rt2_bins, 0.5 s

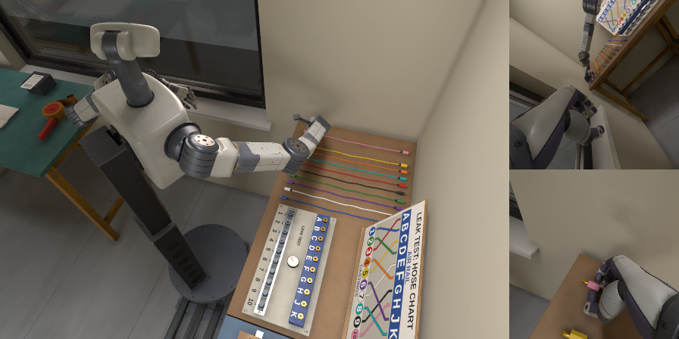R 678 -102 -16, -14 28 -95, 89 45 0, 12, tips 18 28 106, 18 66 108, 6 44 75, -10 40 67, -22 39 59. L 338 325 121, 35 -19 -92, -38 87 -32, 16, tips 15 -25 124, 15 -68 125, 6 -44 74, -10 -40 66, -21 -39 60. Base. Camera -165 -792 1203, 35 47 -81, 73 -68 -8

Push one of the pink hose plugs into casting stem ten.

0 128 128 128 128 128 128 245 128 132 128 129 122 128 128 128 128 128 128 128 128 128 128 128 128 128 128 128 128 212 128 128 128 128 128 128 128 128 128 128 128 128 128 128 128 128 128 128
